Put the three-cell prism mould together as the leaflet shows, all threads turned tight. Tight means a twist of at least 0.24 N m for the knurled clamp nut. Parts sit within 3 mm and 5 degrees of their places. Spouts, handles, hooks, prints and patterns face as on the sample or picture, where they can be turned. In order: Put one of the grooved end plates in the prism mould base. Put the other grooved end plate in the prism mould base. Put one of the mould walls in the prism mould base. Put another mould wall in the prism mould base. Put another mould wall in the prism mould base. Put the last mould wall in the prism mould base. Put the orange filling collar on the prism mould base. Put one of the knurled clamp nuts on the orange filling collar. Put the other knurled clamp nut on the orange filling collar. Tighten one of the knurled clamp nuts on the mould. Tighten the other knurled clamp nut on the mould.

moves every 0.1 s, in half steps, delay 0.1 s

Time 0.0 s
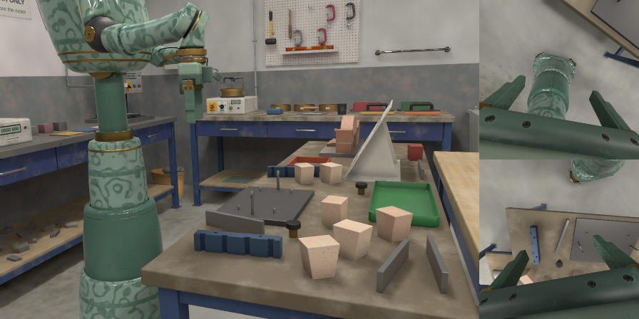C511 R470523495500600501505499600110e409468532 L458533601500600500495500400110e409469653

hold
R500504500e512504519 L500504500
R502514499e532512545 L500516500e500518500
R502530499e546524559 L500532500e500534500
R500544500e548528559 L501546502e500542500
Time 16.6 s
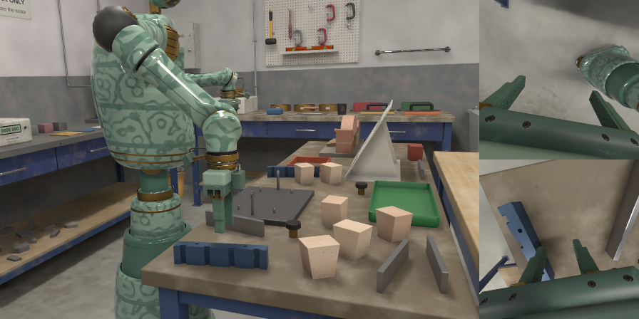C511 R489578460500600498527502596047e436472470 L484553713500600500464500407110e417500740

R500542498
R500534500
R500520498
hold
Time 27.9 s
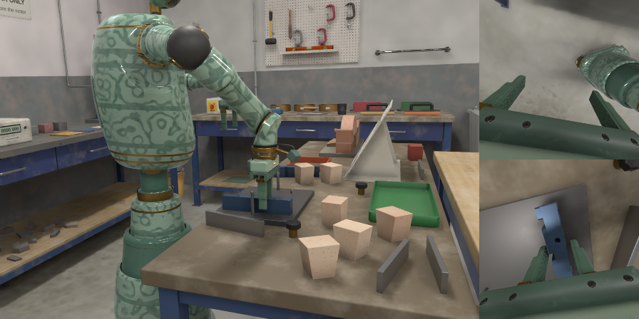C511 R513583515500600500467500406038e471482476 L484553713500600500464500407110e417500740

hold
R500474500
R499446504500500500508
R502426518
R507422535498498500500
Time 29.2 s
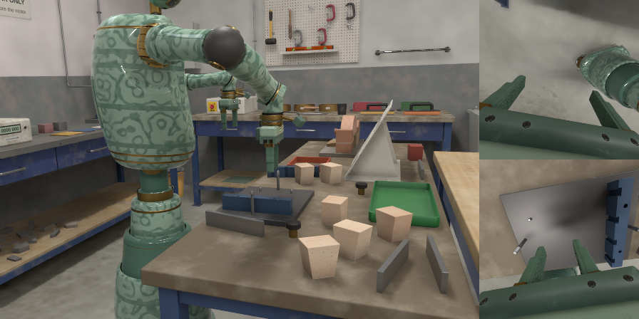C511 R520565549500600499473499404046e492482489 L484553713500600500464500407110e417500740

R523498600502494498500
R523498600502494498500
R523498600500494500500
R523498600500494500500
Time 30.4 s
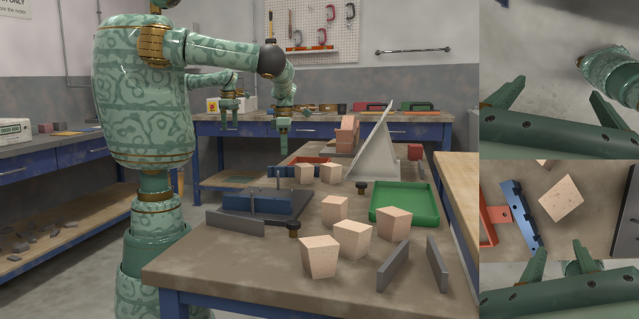C511 R535565615500600499487499401046e519488547 L484553713500600500464500407110e417500740

R513526553500496500500
R507536521
R502528502502500498500
hold
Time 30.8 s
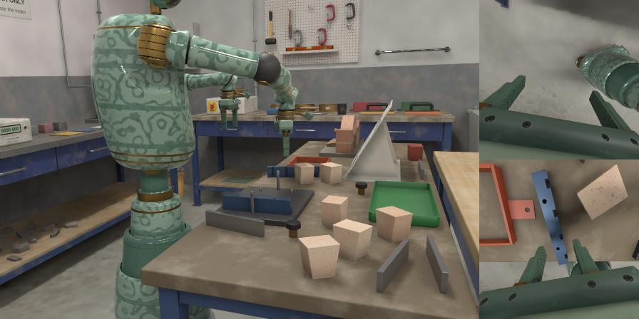C511 R537571627499600499490499401046e516493561 L484553714500600500464500407110e417500740

hold
hold
R501520504500498500500
R501542506502498500500
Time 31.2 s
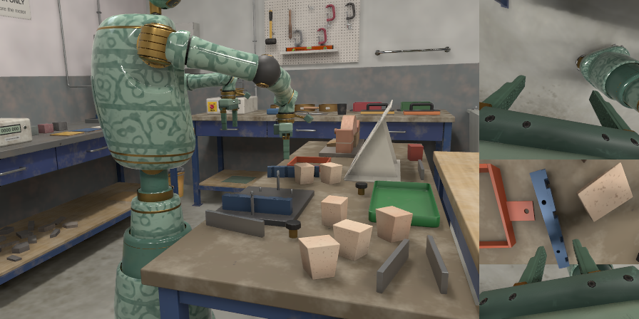C511 R537572627500600500489500401046e516494561 L484553713500600500464500407110e417500740

R499550504
R500546502
R500544500500498498500
R498538500
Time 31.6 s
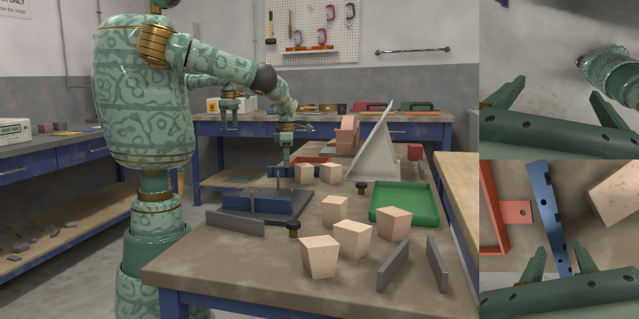C511 R537583628500600500490500400046e513502565 L484553713500600500464500407110e417500740

R500522500
hold
hold
R500498498502500500460
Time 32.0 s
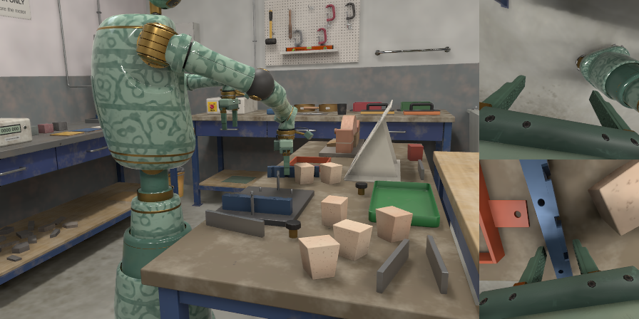C511 R537587628500600500491500400046e512504566 L484553713500600500464500407110e417500740

R500498498500500500460
R500500500500500500462
hold
hold
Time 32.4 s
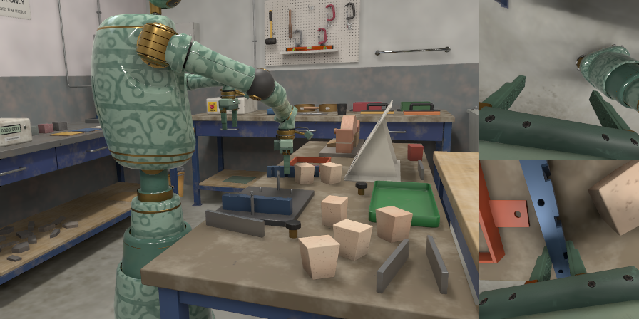C511 R537587628500600501491501400025e512504565 L484553713500600500464500407110e417500740

hold
R500472500e509476495
R500440500
R502400502
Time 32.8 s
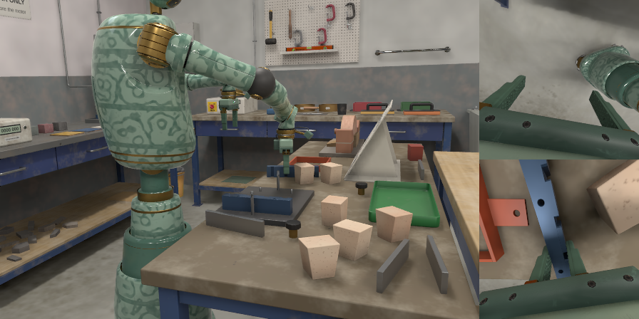C511 R537583628499600500491500400025e513501564 L484553714500600500464500407110e417500740

R497370494501502496500
R490380467501504496500
R482414436499506496500
R472452411500510498500
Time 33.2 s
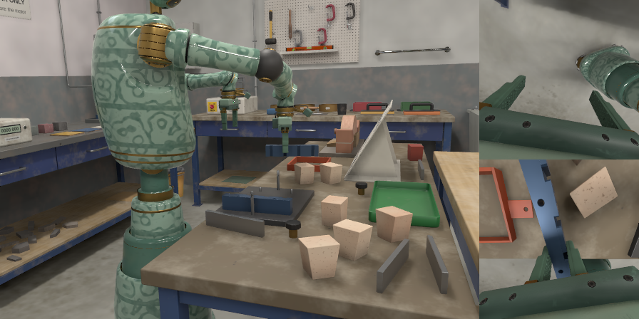C511 R536565623500600500488500401025e518490557 L484553714500600499464500407110e417500740

R469472401502510498500
R465484398500510498500e493482398
R465484398500512498500e485482401
R467482397500512498500e477480400
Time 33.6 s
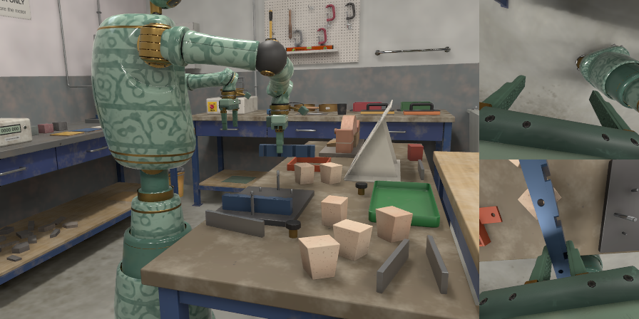C511 R529562601499600500481500402025e518486535 L484553713500600500464500407110e417500740

R466482395500512498500e469482401
R466484395500512498500e461484402
R467486397500510498500e453486405
R470494405499510496500e449492414
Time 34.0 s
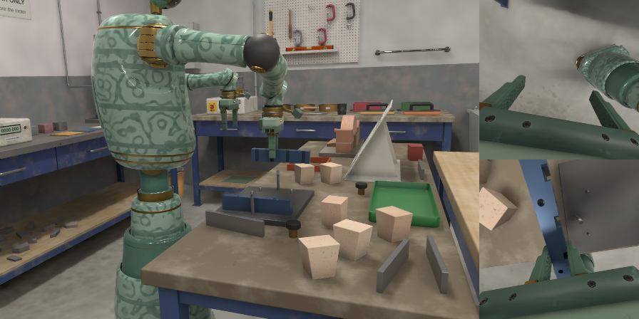C511 R522562579499600500472500404025e511484514 L484553713500600500464500407110e417500740

R473508415499510496500e448500428
R480528442e464512458
R490540469500502498500e482520484
R496542488e494524501
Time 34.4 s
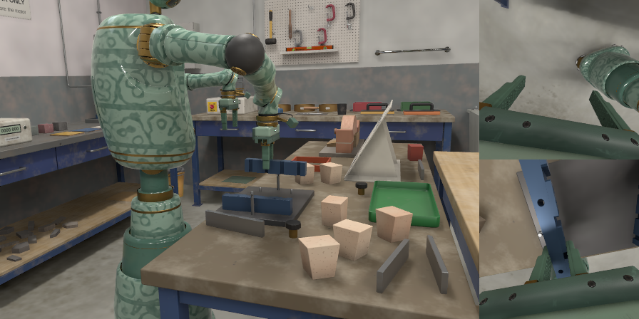C511 R517569563499600500467500406025e501485498 L484553713500600500464500407110e417500740

R499536496e499524508
R498516500e503510510
R500494502e502498504
Re502494502
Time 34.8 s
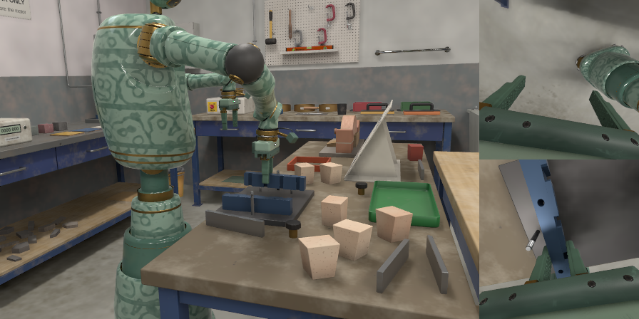C511 R516578562498600500467500406025e501490499 L484553713500600500464500407110e417500740

hold
hold
R500486500499500494500
hold
